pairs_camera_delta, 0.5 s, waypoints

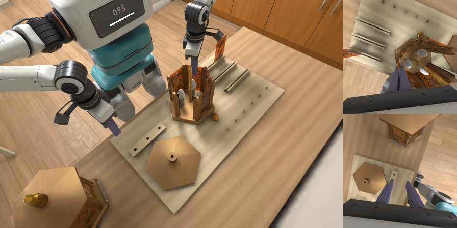R -207 49 655, 8 51 85, -79 -49 37, 44. L 101 -191 828, 8 51 85, -27 84 -48, 3. Base. Camera 781, -8 -51 -85

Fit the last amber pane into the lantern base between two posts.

R: position x=+0 y=+0 z=+0 rotation rx=-0.1 ry=+0.0 rz=+0.0 | L: position x=+0 y=-1 z=-2 rotation rx=-0.1 ry=+0.0 rz=+0.0 grip=+23 | base forward=+0 left=+0 turn_left=+0.0
